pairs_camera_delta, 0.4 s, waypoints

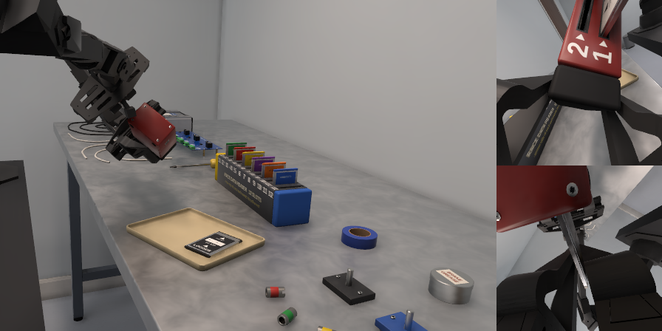R -253 -119 868, -22 20 95, -62 73 -30, 4. L -188 -52 929, 63 29 -72, -62 74 -25, 48. Camera 326, 6 -97 -25

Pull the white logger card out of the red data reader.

R: position x=-35 y=-13 z=+1 rotation rx=-0.4 ry=-1.2 rz=-0.5 grip=-4 | L: position x=+0 y=+0 z=+0 rotation rx=+0.0 ry=+0.0 rz=+0.0 grip=-11
